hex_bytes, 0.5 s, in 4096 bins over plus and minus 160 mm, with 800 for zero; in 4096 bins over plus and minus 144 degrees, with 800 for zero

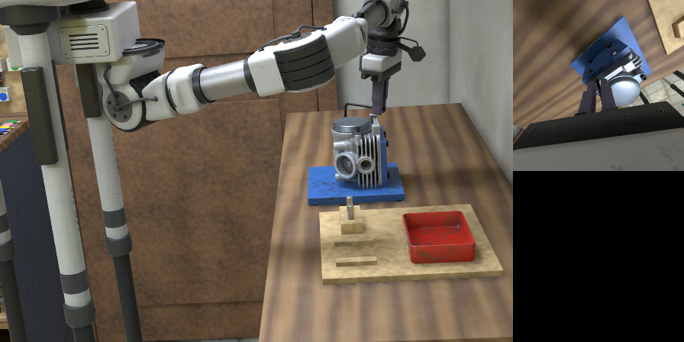R 223 485 1768, -9 99 5, -49 0 -87, 11. Base. Camera 657, -3 32 95, 100 8 0

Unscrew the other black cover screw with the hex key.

62580782E80180080EE6F800800800
